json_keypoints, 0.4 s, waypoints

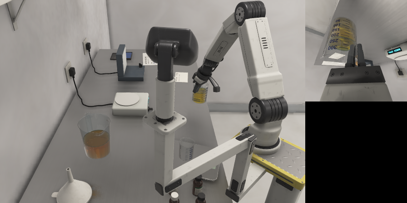R 538 -186 77, 34 1 -94, -2 100 0, 6. Camera -165 766 754, 62 -58 -54, -69 -73 -1
{"arm": {"points": [497.8, -187.7, 190.2, 538.5, -199.3, 77.2, 537.9, -173.3, 77.3]}}

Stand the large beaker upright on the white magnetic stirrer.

{"arm": {"points": [498.8, -187.0, 225.6, 540.0, -196.1, 112.8, 539.6, -176.1, 112.8]}}
